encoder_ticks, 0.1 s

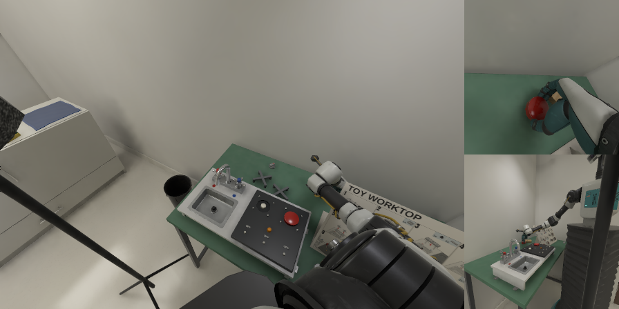R joints -5 47 63 12 -67 97, 261 -704 837, 0 0 -100, -20 -98 0, 49, tips 15 15 125, 24 79 125, 6 79 125, -10 40 61, -21 40 55. Torso joints 463. Base. Head -30 44. Camera 62 -48 1569, 62 -36 -70, -50 -87 0
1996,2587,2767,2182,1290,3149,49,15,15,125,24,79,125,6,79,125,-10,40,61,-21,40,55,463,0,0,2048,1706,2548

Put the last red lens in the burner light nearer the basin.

1858,2671,2966,2248,1248,3197,34,16,36,121,23,68,124,6,68,123,-10,41,58,-21,41,53,463,0,0,2048,1707,2548
